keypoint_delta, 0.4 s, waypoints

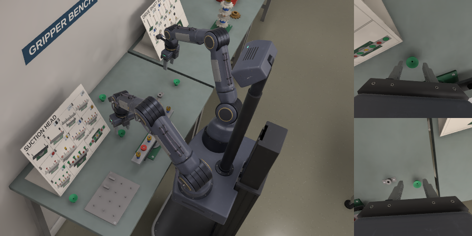R 121 1438 1533, 1 100 0, 57 -1 82, 52. L -97 1515 1128, 1 100 0, 82 0 57, 52. Base. Camera 1571, 9 77 63, 99 -12 0

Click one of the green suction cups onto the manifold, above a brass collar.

R500500500 L499525499498501499498500499 B500500500
